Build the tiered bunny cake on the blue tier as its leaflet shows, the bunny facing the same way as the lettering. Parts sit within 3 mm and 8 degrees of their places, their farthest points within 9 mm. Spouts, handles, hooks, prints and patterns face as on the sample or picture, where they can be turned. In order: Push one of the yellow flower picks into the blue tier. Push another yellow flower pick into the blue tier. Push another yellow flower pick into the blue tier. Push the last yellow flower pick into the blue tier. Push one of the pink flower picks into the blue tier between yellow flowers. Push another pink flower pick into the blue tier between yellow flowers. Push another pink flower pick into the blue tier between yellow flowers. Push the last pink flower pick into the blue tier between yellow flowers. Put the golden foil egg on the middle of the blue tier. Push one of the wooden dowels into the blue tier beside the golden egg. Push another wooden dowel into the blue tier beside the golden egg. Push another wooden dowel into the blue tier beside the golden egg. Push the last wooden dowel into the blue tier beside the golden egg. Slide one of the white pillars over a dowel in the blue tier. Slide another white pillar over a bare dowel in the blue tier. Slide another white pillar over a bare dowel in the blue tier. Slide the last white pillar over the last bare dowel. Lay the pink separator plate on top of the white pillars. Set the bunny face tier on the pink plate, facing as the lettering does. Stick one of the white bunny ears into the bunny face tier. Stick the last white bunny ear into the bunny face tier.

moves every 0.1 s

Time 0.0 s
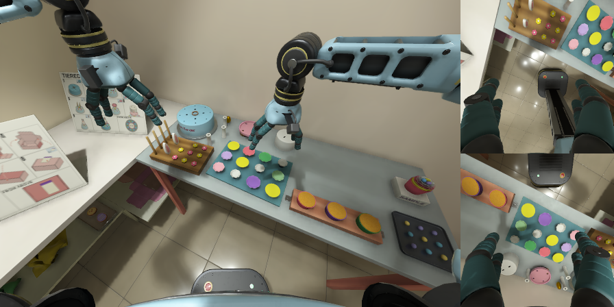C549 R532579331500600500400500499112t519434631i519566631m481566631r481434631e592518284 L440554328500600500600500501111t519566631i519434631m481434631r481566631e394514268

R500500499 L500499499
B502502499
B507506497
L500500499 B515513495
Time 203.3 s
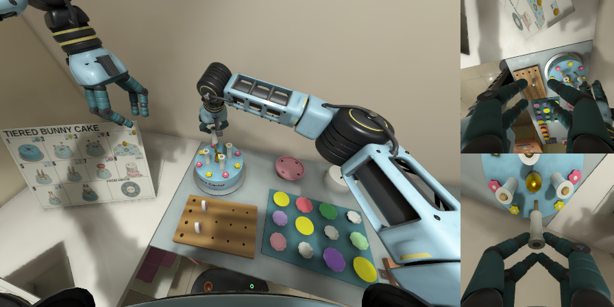C549 R483591363487590541404498474014t519484630i519514631m481506630r481495630e557550303 L440553327516598492545500589028t519523631i519478631m481478631r481523631e394513266

R501537498
R501537498
R501530498
R501522499t500507498i500487494
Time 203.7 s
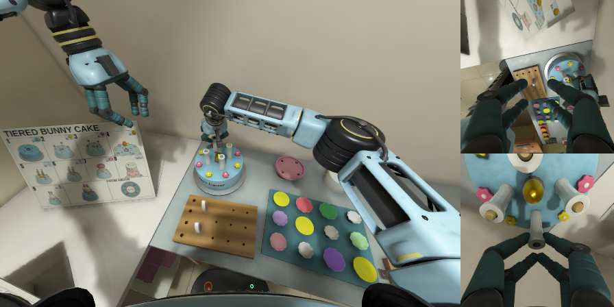C549 R483603363487590541404498474014t519484630i519514631m481506630r481495630e558555303 L440553327516598492545500589028t519523631i519478631m481478631r481523631e394513266

R501512499
hold
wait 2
Rt500507498i500488495m500490495r500510495
Rt500495502i500501501m500503502r500496502
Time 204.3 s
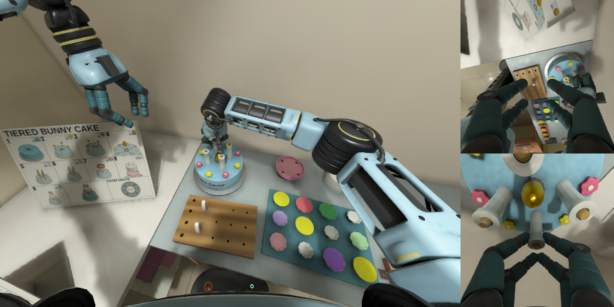C549 R483605363487590541404498474014t519484631i519514630m481506630r481495630e558556303 L440553327516598492545500589028t519523631i519478631m481478631r481523631e394513266

Rt500470504i500531505m500537506r500473506
Rt500441495i500558498m500571495r500428495
Rt500433482i500572483m500572487r500425487
Rt500456483i500549483m500558477r500437477
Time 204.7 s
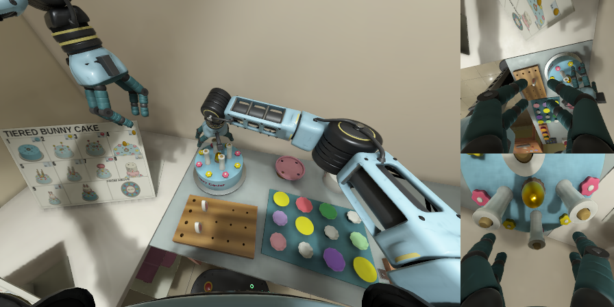C549 R483605363487590541404498474112t519421624i519573628m481571629r481429629e558556303 L440553327516598492545500589028t519523631i519478631m481478631r481523631e394513266

Rt500478486i500531482m500532481
Rt500491492i500515489m500516488r500484488
Ri500509493r500494494
R501498499t500504502i500496501m500496502r500504502
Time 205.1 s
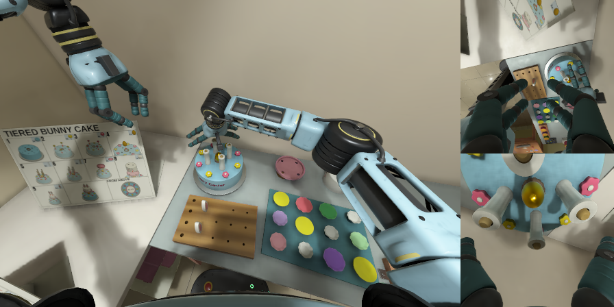C549 R483605363487590541404498474112t519408615i519593614m481594614r481406614e558556303 L440553327516598492545500589028t519523631i519478631m481478631r481523631e394513266

R501488498t500512507i500488507m500487507r500512507
R502477498t500506504m500488507r500512507
R506468498499499500500t500506503i500495503m500496502r500504502
R512466497498499499500t500501501i500500499m500499500
